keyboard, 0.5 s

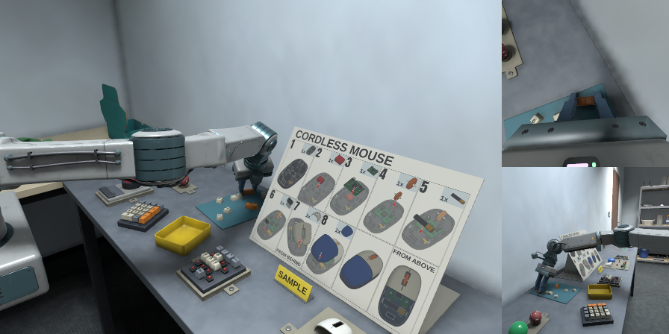R -12 479 1009, -17 86 48, 95 0 32, 33. Camera 505, 0 38 93, 100 1 0

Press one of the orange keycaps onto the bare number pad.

> r21 x1
